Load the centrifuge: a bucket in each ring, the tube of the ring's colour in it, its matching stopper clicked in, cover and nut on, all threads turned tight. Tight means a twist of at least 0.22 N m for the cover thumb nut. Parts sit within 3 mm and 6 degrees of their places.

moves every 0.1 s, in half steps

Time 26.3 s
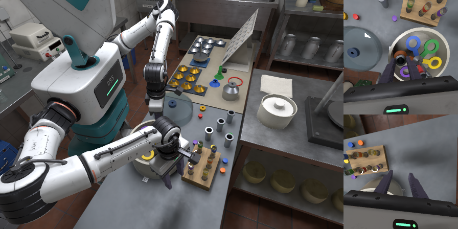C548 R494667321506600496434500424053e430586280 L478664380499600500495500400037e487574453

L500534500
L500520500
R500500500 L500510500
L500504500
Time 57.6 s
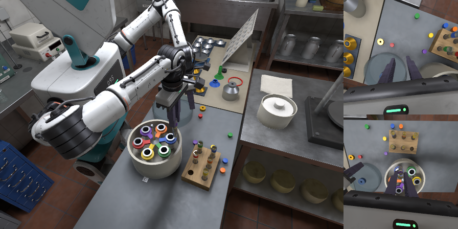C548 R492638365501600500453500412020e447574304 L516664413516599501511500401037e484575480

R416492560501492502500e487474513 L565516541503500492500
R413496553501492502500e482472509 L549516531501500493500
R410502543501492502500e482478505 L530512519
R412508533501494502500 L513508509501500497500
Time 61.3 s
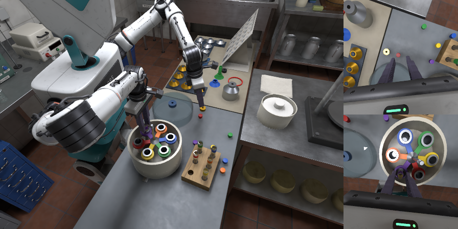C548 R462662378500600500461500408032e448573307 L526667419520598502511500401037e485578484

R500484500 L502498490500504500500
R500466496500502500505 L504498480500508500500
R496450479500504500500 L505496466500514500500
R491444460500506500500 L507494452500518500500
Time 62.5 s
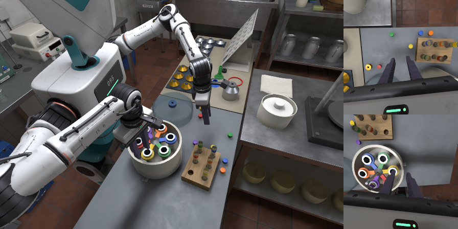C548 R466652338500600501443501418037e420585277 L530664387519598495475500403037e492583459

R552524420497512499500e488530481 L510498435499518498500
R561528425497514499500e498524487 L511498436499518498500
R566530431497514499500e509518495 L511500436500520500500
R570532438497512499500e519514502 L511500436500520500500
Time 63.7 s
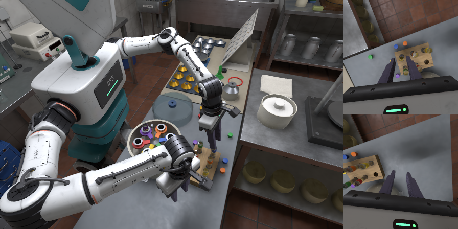C548 R497667309500600500428500431037e430594277 L534666358517598489446500416037e491594433

hold
hold
L499516498
L498534496
L497542499
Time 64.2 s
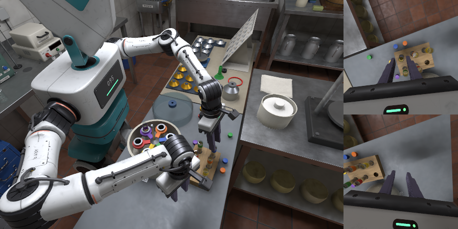C548 R497667309500600500428500431037e430594277 L534670358517598489446500416037e492596433

L498538501
L500528500
L500516500
L500506500
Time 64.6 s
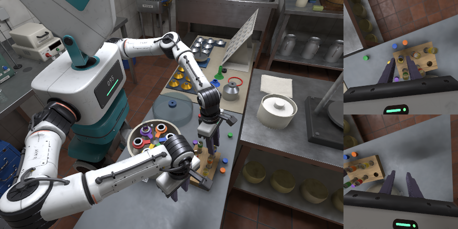C548 R498667309500600500428500431037e430594277 L534676358517598489446500416037e493599433

hold
L500500500
hold
L500500500500500500479
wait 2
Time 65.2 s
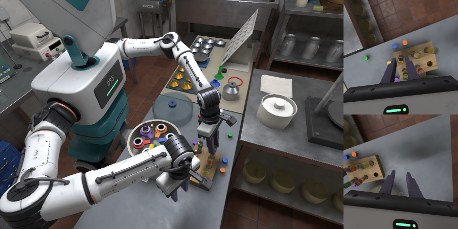C548 R498667309500600500428500431037e430594277 L534676358517598489446500416021e493599433

hold
hold
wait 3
L500484500e496486500
L500462500e493476499
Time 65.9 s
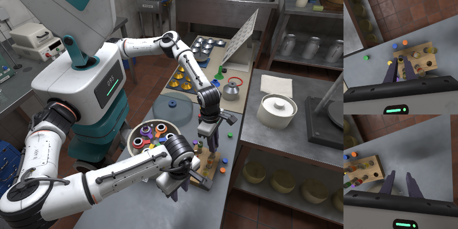C548 R498667309500600500428500431037e430594277 L534674358517598489446500416021e492598433

L499438498e490470498
L497422499e487466502
L490410503500498500500e486458503
L480406505500494500500e483452506
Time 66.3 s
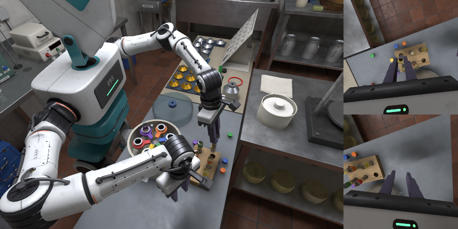C548 R498667309500600500428500431037e430594277 L533659358517598489446500416021e490590433

L463412507500490500500e481448512
R501500502 L447422511500486500500e480446519
R510498511500498500500 L429440515500484500500e480446526
R522494520500494500500 L417456517501484502500e479450529
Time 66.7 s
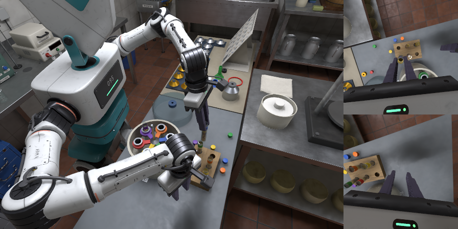C548 R499667311500600500428500430037e431594278 L519640361519598491456500410021e485578438

R535490534500490500500 L410472521501482502500e479454529
R548490545500486500500 L407484520501480502500e477458525
R556490553499486498500 L409496519501482502500e477464521
R561490554499486498500 L413506519501482502500e478470513
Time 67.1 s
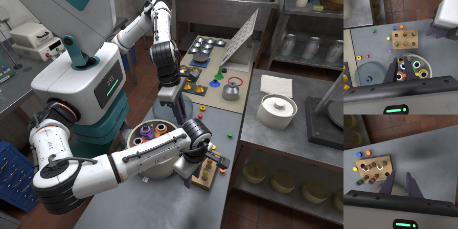C548 R510664321500600500436500423037e441592286 L499637365520598494469500405021e480568444

R559494555500486500500 L429512515501484502500e482478509
R556500553500486500500 L449514510501488502500e488486504
R546504542499488498500 L470512504499492503500e494492501
R533508530501490497500 L486510503e498498501
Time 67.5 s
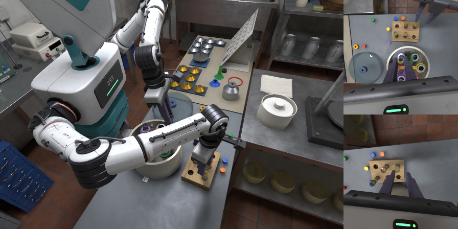C548 R521664331500600500444499417037e453592298 L489640367520598495478500403021e477564445

R520510517502494499500
R508510507 L500502500500500500500
R504504503499498498500
L499500498
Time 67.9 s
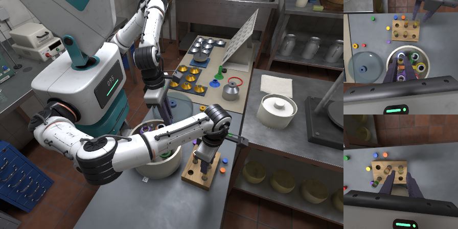C548 R523666333500600500446500416037e456594300 L489641367519598495478500403021e477564445

hold
hold
R499508498 L500512500
R499516498 L500524500
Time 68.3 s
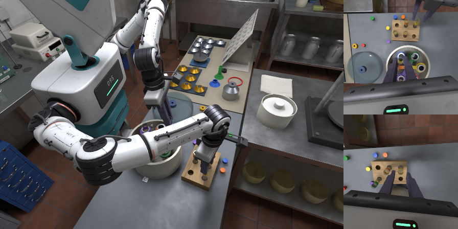C548 R523667333500600500446500416037e456594300 L489642367519598495478500403021e477564445

R500522500 L500538500
R500526500 L502548499
R498528501 L500560500
R499526498 L500566500
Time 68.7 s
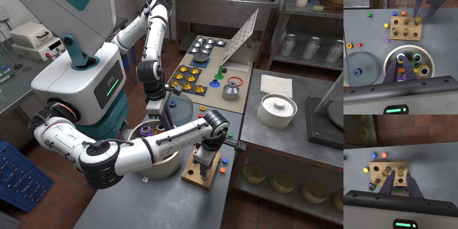C548 R523673333500600500446500416037e456596299 L489654367519598496478500402021e480568443

R499522498 L500554500e507512487
R500518500 L500538500
R500512500 L498520501
R500508500 L500512500
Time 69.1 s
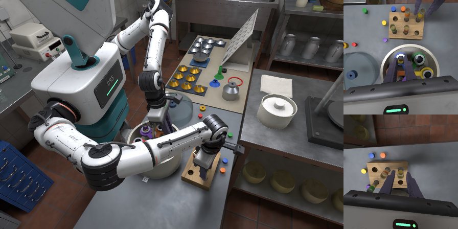C548 R523676333500600500446500416037e457598299 L489662367520598495478500403021e481570441

hold
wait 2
R500500500500500500479 L500502500500500500512
hold
hold
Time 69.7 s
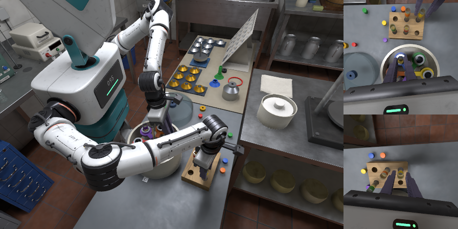C548 R523677333500600500446500416023e457599299 L489662367520598495478500403021e481571441

hold
hold
hold
hold
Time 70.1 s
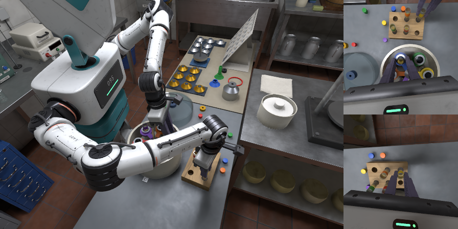C548 R523677333500600500446500416020e457599299 L489662367520598496478500403033e481571441

hold
hold
R500496500 L500496500
R500482500e497486504 L500484500
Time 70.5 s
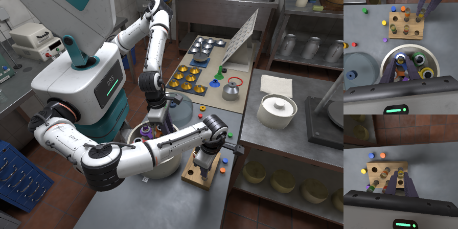C548 R523676333500600500446500416020e457598299 L489661367520598496478500403033e481571441

R500460500e496476504 L502470504500500500505
R498434501e493472504 L512458519499496498500
R491414505e488464504 L526454534499492498500
R473408509500498500500e478456496 L538470553501490497500
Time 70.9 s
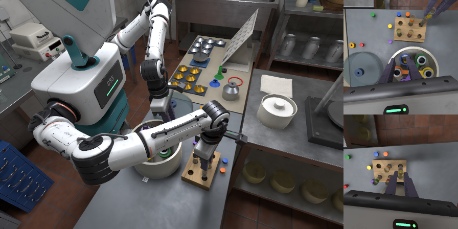C548 R521660333501600500446500416020e455592300 L493653372521598496482500402038e480568446

R451412514501494502500e466454486 L549488567501490497500
R429428518501494502500e459460476 L553500574501490497500
R416442524501494502500e452466471 L553506574501488497500
R408456526501492502500e452472471 L554510571500488496500
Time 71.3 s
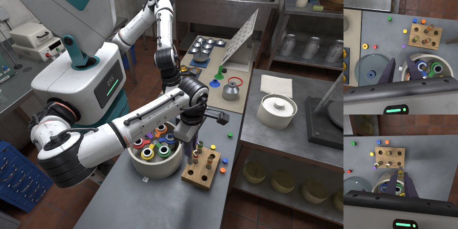C548 R505645338501600500450501413020e445583294 L505653388523597498490500400038e482567461

R402466527501492502500 L554514571500488496500
R398474529499492503500 L552520572501488497500
R398482529499492503500 L551524570501490497500e503514550
R401490530501492502500 L549532565501490497500e501514542
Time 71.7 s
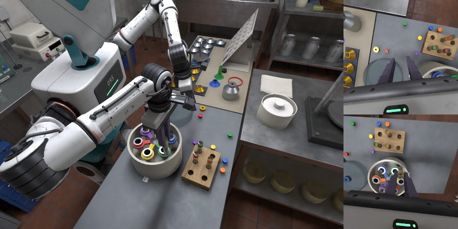C548 R483640344501600499456500410020e435579288 L517658404525597499498500400038e483570474

R406494527501492502500 L542536557501490497500
R424500523501492502500e471492488 L530540541501492497500
R442506518502494504500e480494492 L520538526501494497500
R463510512 L511526512
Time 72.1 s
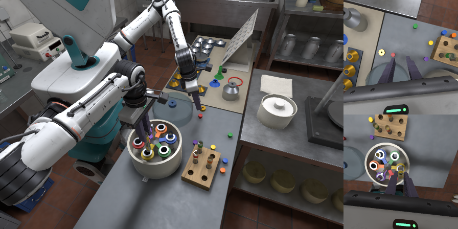C548 R467640348500600500461500408020e428577285 L522666413527596501504500400038e484574479

R482508505 L503514505
R494506501 L501506502
hold
hold
hold
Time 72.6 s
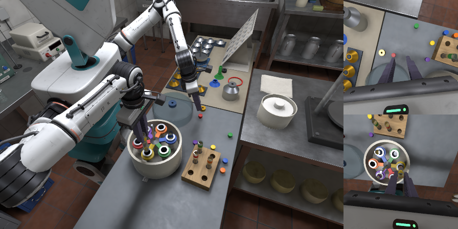C548 R466641349500600500461500408020e427577284 L523667413527596501504500400038e485575479

R501510502
R502522504
R501536502
R500548500
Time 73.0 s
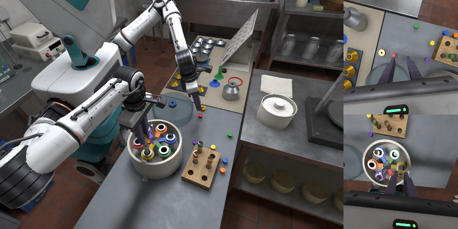C548 R466646349500600500461500408020e429579284 L523667413527596501504500400038e485575479

R500560500
R500566500e512518496
R500554500
R500538500
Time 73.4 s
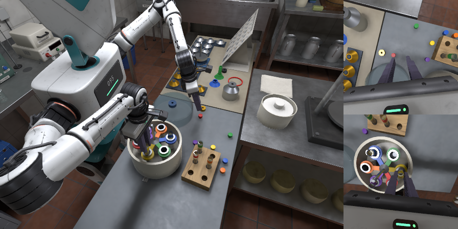C548 R466659349500600500461500408020e431583283 L523667413527596501504500400038e485575479

R500522500
R500510500
hold
hold
R500502500500498500512
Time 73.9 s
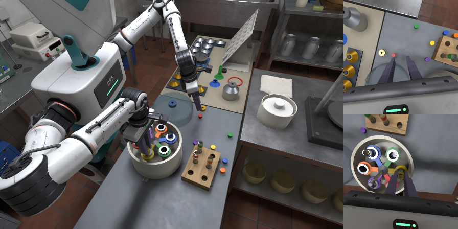C548 R466662349500600500461500408020e432584283 L523667413527596501504500400038e485575479

hold
hold
hold
hold
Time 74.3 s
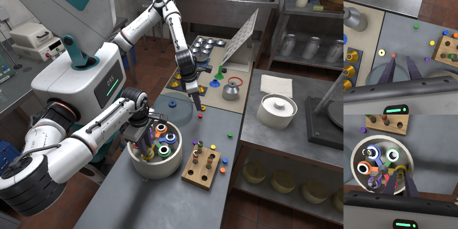C548 R466662349500600500461500408032e432584283 L523667413527596501504500400038e485575479

hold
hold
hold
R500490500 L500500491500504500500
R499478498500502500505 L502498481500512500500
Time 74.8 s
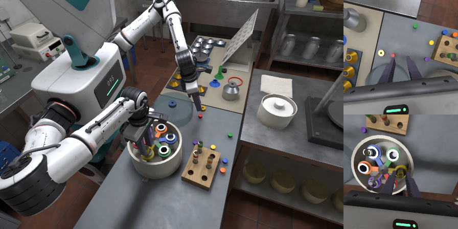C548 R466662349500600500461500408032e432584283 L523667412527596501503500400038e485575479

R501464497 L503496465500520500500
R505458493500502500500 L504496451500526500500
R514468475500508500500 L506496441500530500500
R521482458500516500500 L506494432500534500500e511506461
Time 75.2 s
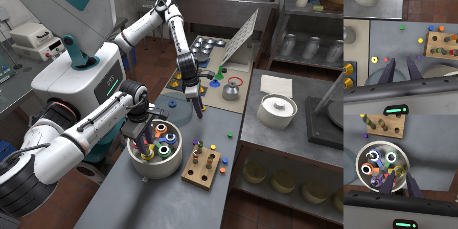C548 R468653345500600500457500410037e429583282 L524666400526596495480500402038e487577474

R524494450500518500500 L506494428500534500500e511508456
R526502449500516500500 L508494427498532501500e513514455
R526508449498514501500 L508496427498532501500
R526512449498514501500 L507494425499534498500
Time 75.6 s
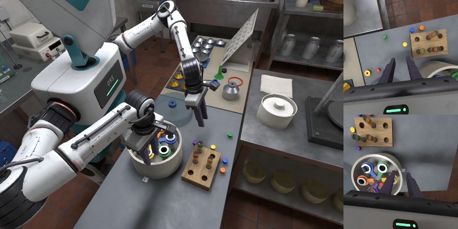C548 R474654334499600500446500416037e424586278 L525665383524596488456500410038e490580463

R526514449499514498500e485512488 L507494425499534498500
R525516452499516498500e486510489 L507496425499534498500
R525516452499516498500 L507498425497534499500
R525518452500514500500 L508500427498532501500
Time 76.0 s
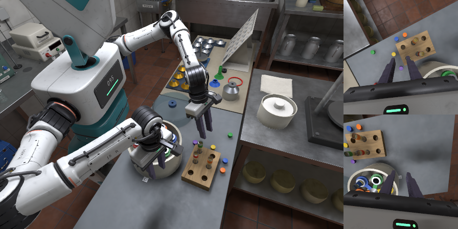C548 R480658323500600500436500423037e421590275 L527664367520596482434500425038e493585452

R525522452500514500500 L508500427500532500500
R526524453500514500500 L509500428499534498500e497526441
R523524457499514498500 L508502436499532498500e494526445
R520526461497514499500 L504504442497530499500e494528449
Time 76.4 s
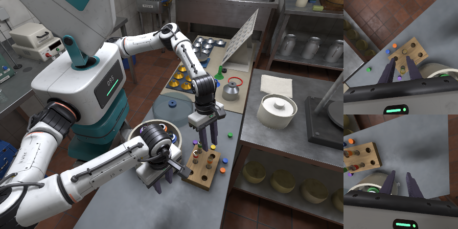C548 R485663313500600500428500430037e421593274 L528664351515596478418500443038e492592438

R515522468498512501500 L504506455497526499500
R512520478500508500500 L505506470499518498500
R507514487 L503506483500510500500
R502508495499502498500 L500506491500506500500
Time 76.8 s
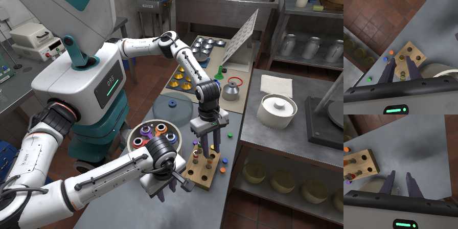C548 R487667308500600500425500434037e421596273 L529666346512596476411499454038e491597431

hold
hold
hold
L499516498
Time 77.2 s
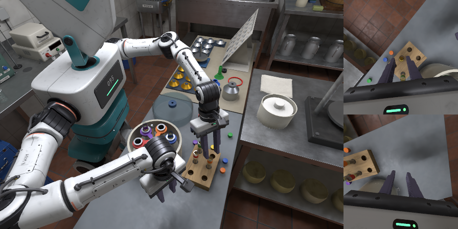C548 R487667308500600500424500434037e421596273 L529666345512596476411499455038e491597431

L497534499
L497542499
L498540501
L497528499
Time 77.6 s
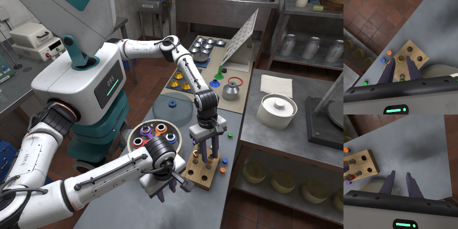C548 R487667308500600500424500434037e421596273 L528675345512596476411499455038e492601431

L500516500
hold
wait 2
L500500500500500500479
hold
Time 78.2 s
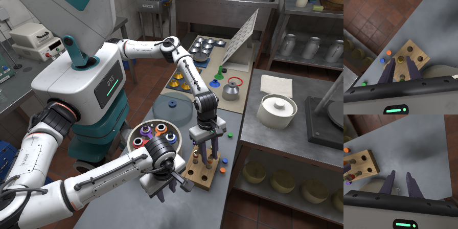C548 R487667308500600500424500434037e421596273 L528676345512596476411499455038e493602431

hold
hold
hold
hold
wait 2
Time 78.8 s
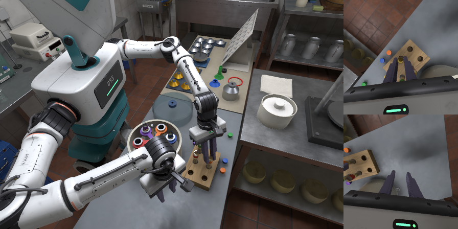C548 R487667308500600500425500434037e421596273 L528676345512596476411499455021e493602431

L500482500
L500462500
R500500500 L501440502e492466502
L500422504500498500500e489456501
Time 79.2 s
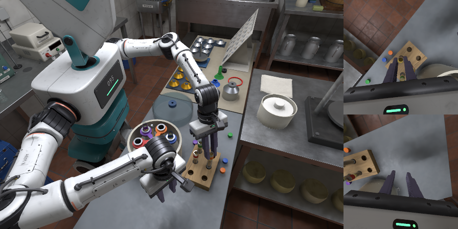C548 R487667308500600500425500434037e421596273 L528666345512596476411500454021e492598431

L496412513500492500500e490452512
L488412526500486500500e491448527
L480418541500482500500e493442544
R502498504 L469430554501476502500e492442555
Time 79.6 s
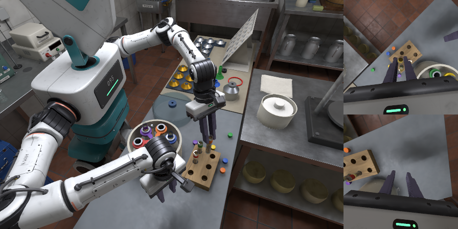C548 R487667308500600500425500434037e421596273 L525648352515596477417500444021e490586437

R509498513500494500500 L457444562501472502500e488442564
R519496529500488500500 L448456566501468502500e484444566
R531492547500484500500 L439468566501468502500e480448562
R541490564500482500500 L433480563501468502500e474452556
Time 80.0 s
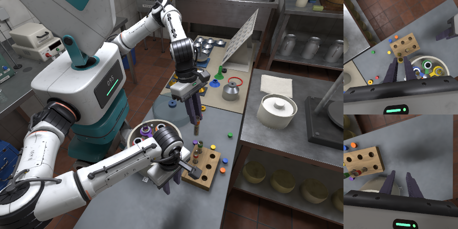C548 R492666316500600500431500427037e427593276 L513638367520596481433500426021e486574452

R549492576500480500500 L430488556503466501500
R552492581500478500500e569480553 L424494549503466501500
R551494579500476500500e566484556 L420498541501466502500
R551494579502478499500e563492558 L416502533501466502500
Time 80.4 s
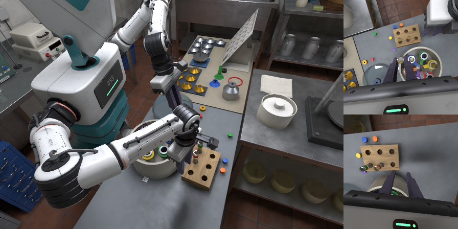C548 R504664334499600500445499417037e443590288 L496637377525596487455500411021e479564460

R551498579502478499500 L416506524501468502500
R548500572501478497500 L421510517501470502500
R539504559501482497500 L440512510501476502500
R529508544499486498500 L457512504501482502500e478480484
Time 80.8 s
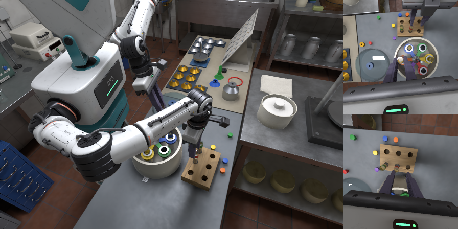C548 R513665349500600500458500409037e455590300 L480639381526596493474500403021e472558458

R520510526500490500500 L475508499498488501500
R510508511 L488506499
L497504499
R500502500
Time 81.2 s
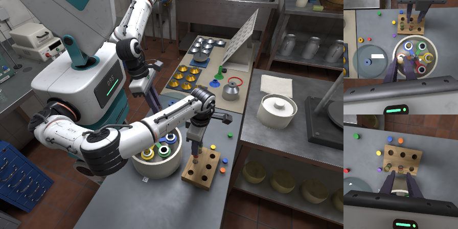C548 R515666351499600500461500408037e458592304 L478641381526596493478500403021e470556457

hold
hold
R500506500 L500512500
R500514500 L502526499
R500522500 L500538500
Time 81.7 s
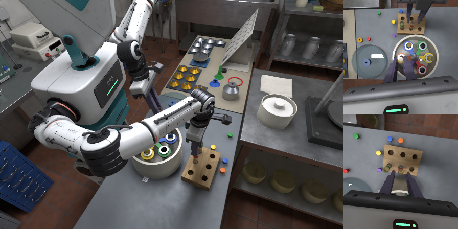C548 R515668352500600500461500408037e458592304 L478643380527596494477500403021e471556456

R500526500 L498548501
R498528501 L500560500
R498528501 L500566500e508512471
R500522500 L500556500e503508474
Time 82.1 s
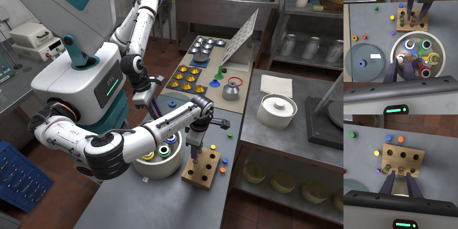C548 R515673352500600500461500408037e459595303 L478654381526596494477500403021e473559452

R499516498 L500538500500500500500e504508482
R500512500 L498520501
R500508500 L498510501
L500504500
